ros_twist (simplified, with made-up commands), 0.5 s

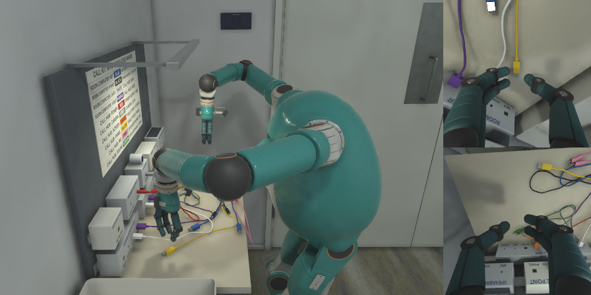R 362 -264 183, 4 0 -100, 0 100 0, 23, tips 0 -21 145, 12 20 146, -12 19 147. L 452 229 71, 3 2 -100, -64 77 0, 23, tips 0 20 145, 12 -20 146, -12 -19 147. Base. Camera 284 1058 682, 1 -93 -38, -100 -1 -1

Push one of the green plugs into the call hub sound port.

right_twist: {linear: {x: -0.001, y: -0.001, z: 0.000}, angular: {x: 0.00, y: 0.00, z: 0.00}}
right_gripper: {position: 0.079}
right_thumb: {thumb_x: 0.000, thumb_y: -0.068, thumb_z: 0.010}
right_index: {index_x: 0.000, index_y: 0.066, index_z: 0.009}
right_middle: {middle_x: 0.000, middle_y: 0.070, middle_z: 0.009}
left_twist: {linear: {x: 0.000, y: 0.000, z: 0.000}, angular: {x: 0.00, y: 0.00, z: 0.00}}
left_gripper: {position: 0.023}
left_thumb: {thumb_x: 0.000, thumb_y: 0.000, thumb_z: 0.000}
left_index: {index_x: 0.000, index_y: 0.000, index_z: 0.000}
left_middle: {middle_x: 0.000, middle_y: 0.000, middle_z: 0.000}
cmd_vel: {linear: {x: 0.000, y: 0.000}, angular: {z: 0.000}}
